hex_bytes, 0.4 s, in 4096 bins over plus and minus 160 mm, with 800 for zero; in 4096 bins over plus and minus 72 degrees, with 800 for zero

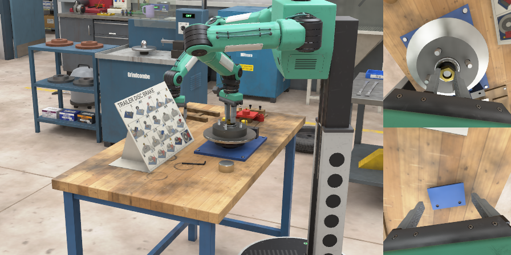R -88 768 2523, -1 100 -1, -100 -1 10, 104. L 169 675 2235, 0 100 0, -54 0 84, 29. Base. Camera 806, 0 30 95, 100 0 0

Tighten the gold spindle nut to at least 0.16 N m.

8008008008008008000DE8087F0804802814D56FFF800800800
